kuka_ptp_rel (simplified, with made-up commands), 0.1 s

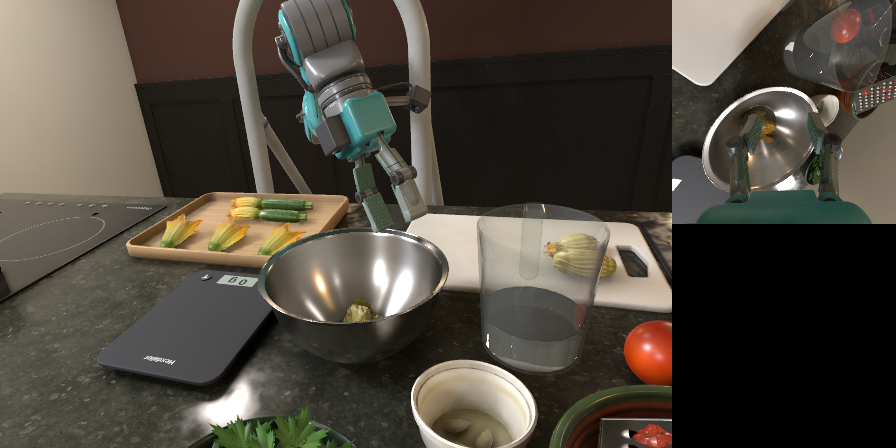R joints -20 62 59 17 -96 -115, 1089 361 1042, 26 41 -88, 57 67 48, 59. Camera 1556 469 1243, -86 -33 -40, -32 94 -10

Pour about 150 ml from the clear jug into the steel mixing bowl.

PTP_REL {A1 0.10, A2 -0.56, A3 1.03, A4 2.88, A5 -0.67, A6 5.73}
GRIP(43.5)
